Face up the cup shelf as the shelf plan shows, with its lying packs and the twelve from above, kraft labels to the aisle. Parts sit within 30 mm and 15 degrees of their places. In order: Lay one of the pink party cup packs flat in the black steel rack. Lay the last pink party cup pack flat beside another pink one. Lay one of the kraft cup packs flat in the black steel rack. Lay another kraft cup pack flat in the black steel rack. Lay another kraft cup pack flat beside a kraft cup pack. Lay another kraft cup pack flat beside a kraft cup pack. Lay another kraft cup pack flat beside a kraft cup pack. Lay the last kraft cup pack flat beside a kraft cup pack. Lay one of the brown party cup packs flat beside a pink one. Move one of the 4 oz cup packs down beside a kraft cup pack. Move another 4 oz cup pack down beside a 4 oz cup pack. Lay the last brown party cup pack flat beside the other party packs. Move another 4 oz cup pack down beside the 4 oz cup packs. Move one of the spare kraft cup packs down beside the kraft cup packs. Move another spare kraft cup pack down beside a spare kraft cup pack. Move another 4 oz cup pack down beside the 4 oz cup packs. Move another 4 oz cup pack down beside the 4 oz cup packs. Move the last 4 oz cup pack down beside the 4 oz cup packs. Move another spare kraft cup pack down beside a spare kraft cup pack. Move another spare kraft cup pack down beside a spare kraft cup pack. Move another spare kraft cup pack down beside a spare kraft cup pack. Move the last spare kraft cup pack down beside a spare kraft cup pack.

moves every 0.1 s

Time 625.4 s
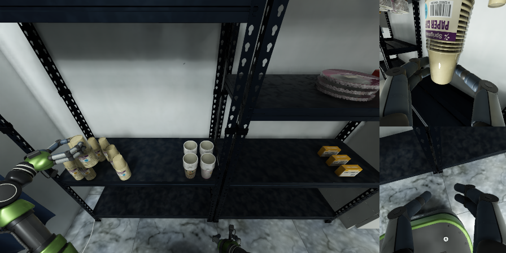C538 R544713304512585552598497482044t500469645i512530646m488531646e559648188 L386605355563501578422498563044t500530645i512468647m488471646e419659261 E500538

L508568508500496499500
L508565507
L508556506499497500500
L506545505499497500500
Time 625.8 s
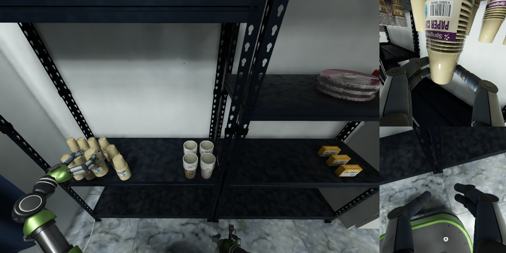C538 R544713304512585552598497482044t500469645i512530646m488531646e559648188 L389629358560501580420499560044t500530645i512468647m488471646e430663254 E500538

L505528503
L503515501
hold
hold
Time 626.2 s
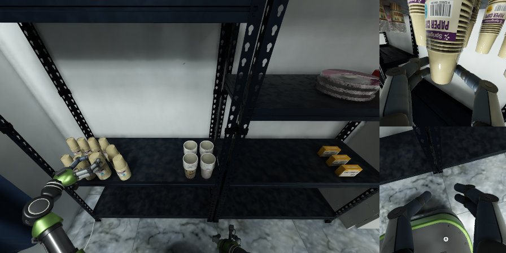C538 R544713304512585552598497482044t500469645i512530646m488531646e559648188 L390635359559501581419499559044t500530645i512468647m488471646e434664252 E500538

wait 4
L500499501
hold
hold
hold
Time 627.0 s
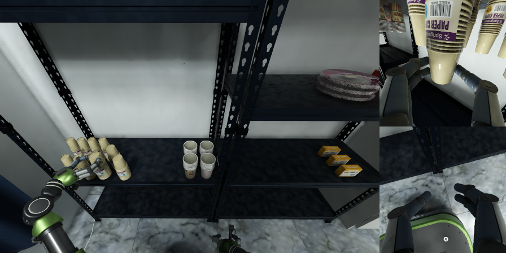C538 R544713304512585552598497482044t500469645i512530646m488531646e559648188 L390635359559501581419499559044t500530645i512468647m488471646e433664252 E500538

L500498499
hold
hold
L502506503
L504512506501500499500
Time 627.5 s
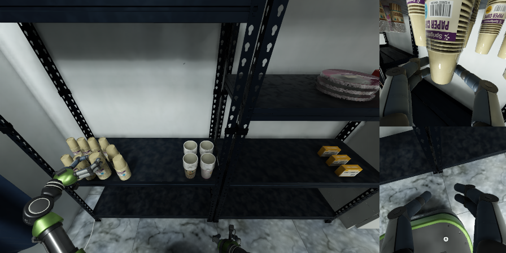C538 R544713304512585552598497482044t500469645i512530646m488531646e559648188 L390636360559501581419499559044t500530645i512468647m488471646e433664252 E500538

L506517510
L507518513501499499500
L508517513
L508516512
